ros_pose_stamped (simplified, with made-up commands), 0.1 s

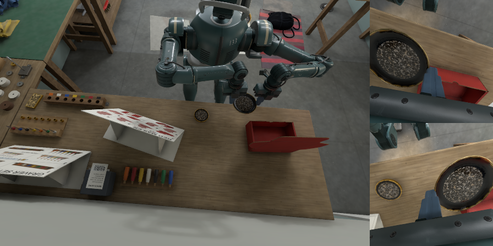R 340 85 146, 14 12 -98, 0 99 12, 0. L 347 225 147, 14 -4 -99, 0 100 -4, 0. Base. Camera 780 -172 906, -37 2 -93, -1 100 2
right_pose: {position: {x: 0.3403, y: 0.0849, z: 0.1457}, orientation: {x: 0.006, y: 0.996, z: 0.062, w: 0.068}}
right_gripper: {position: 0.0000}
left_pose: {position: {x: 0.3472, y: 0.2251, z: 0.1469}, orientation: {x: -0.001, y: 0.997, z: -0.019, w: 0.071}}
left_gripper: {position: 0.0000}
base: {forward: 0.0000, left: 0.0000, turn_left: 0.000}

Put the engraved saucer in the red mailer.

right_pose: {position: {x: 0.3393, y: 0.0901, z: 0.1471}, orientation: {x: 0.002, y: 0.995, z: 0.073, w: 0.068}}
left_pose: {position: {x: 0.3471, y: 0.2203, z: 0.1473}, orientation: {x: -0.001, y: 0.997, z: -0.028, w: 0.072}}
base: {forward: 0.0016, left: 0.0282, turn_left: -0.002}
